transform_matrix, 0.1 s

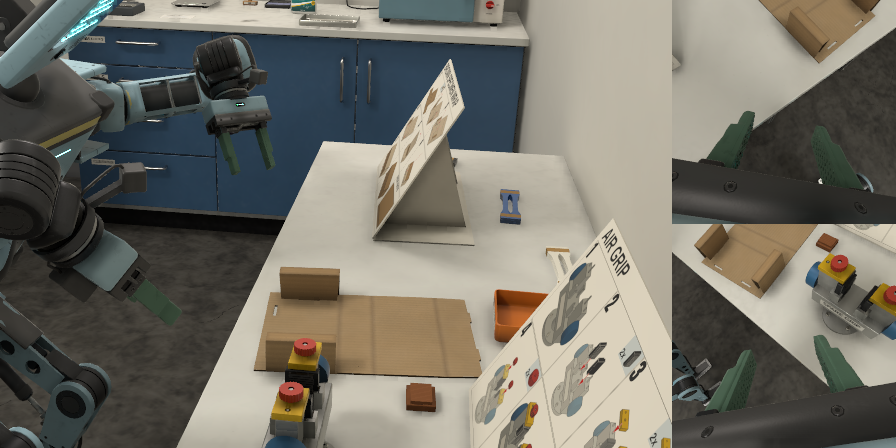R 629 -426 201, 30 56 -78, 88 -47 0, 61. L 502 172 154, 46 -40 -80, -62 -78 3, 60. Base. Camera 1056 -1151 640, -26 88 -39, 95 30 2
right matrix: 0.367 0.881 0.299 0.629 0.683 -0.473 0.557 -0.426 0.632 0.000 -0.775 0.201; gripper: 0.061
left matrix: 0.637 -0.619 0.459 0.502 -0.477 -0.785 -0.395 0.172 0.605 0.033 -0.795 0.154; gripper: 0.060
base: 0.000 0.000 0.000

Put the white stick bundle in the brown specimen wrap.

right matrix: 0.364 0.886 0.286 0.628 0.691 -0.463 0.556 -0.428 0.625 -0.005 -0.781 0.202
left matrix: 0.548 -0.700 0.458 0.469 -0.540 -0.714 -0.446 0.196 0.639 -0.003 -0.769 0.159
